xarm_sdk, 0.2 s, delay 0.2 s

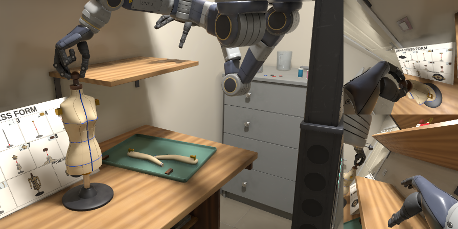R 484 -98 465, 38 55 -74, 57 49 66, 96, tips 15 -12 123, 21 106 124, 4 106 125, -13 107 122, -28 104 102. L 499 393 396, -1 -1 -100, -79 -61 1, 20, tips 16 -28 124, 24 -63 126, 6 -63 125, -10 -43 56, -22 -42 51. Base. Camera -227 1043 560, 51 -81 -30, -85 -52 -3
right.set_servo_cartesian([484.0, -97.8, 465.1, 138.4, -7.1, 137.3])
right.set_gripper_position(850)
right.move_thumb(14.9, -12.0, 123.1)
right.move_index(21.1, 105.6, 124.2)
right.move_middle(4.0, 106.3, 125.3)
right.move_ring(-12.5, 106.7, 121.6)
right.move_little(-28.1, 104.4, 102.2)
left.set_servo_cartesian([499.1, 392.8, 396.0, 179.5, -0.1, -52.5])
left.set_gripper_position(177)
left.move_thumb(15.7, -28.0, 124.4)
left.move_index(24.1, -62.8, 126.0)
left.move_middle(5.7, -63.2, 125.0)
left.move_ring(-10.0, -43.1, 55.9)
left.move_little(-22.0, -42.2, 50.9)
base.move(0.0, 0.0, 0.0)

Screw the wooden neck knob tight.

right.set_servo_cartesian([484.2, -97.3, 465.1, 138.4, -7.1, 137.3])
left.set_servo_cartesian([499.2, 393.6, 396.2, 179.7, 0.1, -99.7])
left.set_gripper_position(45)
left.move_thumb(14.7, -44.0, 120.4)
left.move_index(22.4, -52.9, 123.1)
left.move_middle(5.5, -57.7, 123.0)
left.move_ring(-10.4, -42.6, 55.9)
left.move_little(-21.4, -41.3, 51.5)
